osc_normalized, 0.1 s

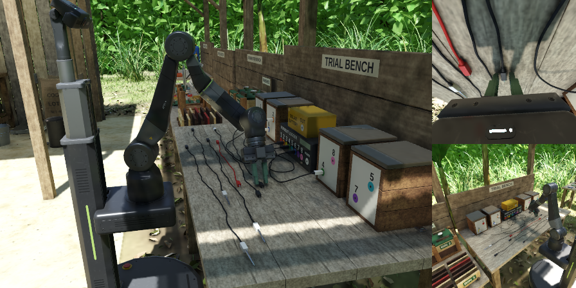R 475 -226 19, 1 -42 -91, 100 2 0, 23. Base. Camera 153 -1291 512, 15 94 -30, 99 -16 -3

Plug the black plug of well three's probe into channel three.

[0.001, 0.002, -0.001, 0.000, 0.000, 0.000, 1.00, 0.000, 0.000, 0.000]
